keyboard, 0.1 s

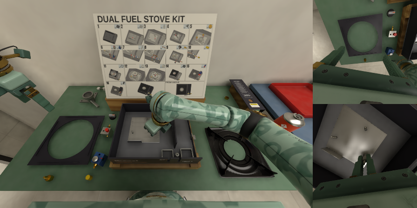R -3 452 233, -15 98 15, 70 0 71, 10. L -413 289 248, 0 100 0, 94 0 -34, 110. Base. Head 0 50. Camera 545, 0 77 64, 100 0 0

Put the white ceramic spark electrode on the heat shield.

R> z14
